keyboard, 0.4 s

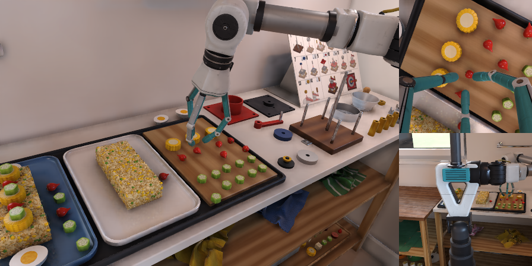R 28 393 638, -12 98 14, 53 18 -83, 28, tips 0 -21 200, 18 10 199, -18 10 200. Camera 458, 4 51 86, 100 -9 0

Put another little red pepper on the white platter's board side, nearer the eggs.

-
